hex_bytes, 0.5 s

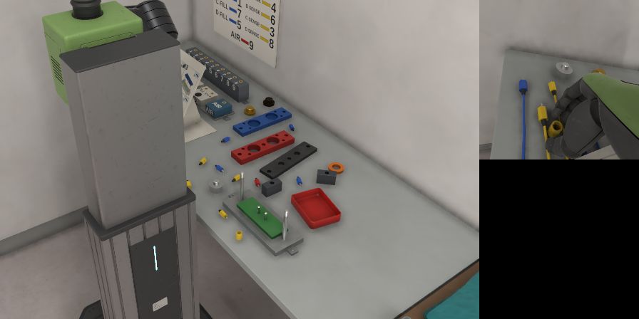R -490 1061 1861, -21 98 -2, -9 0 100, 31, tips 15 24 124, 23 69 126, 6 70 125, -10 40 67. Base. Camera 1085, 1 60 80, 100 -2 0

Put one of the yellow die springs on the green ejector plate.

7F87F9814800800800DE880289E7FC80075880080176B7FC800800800800800800
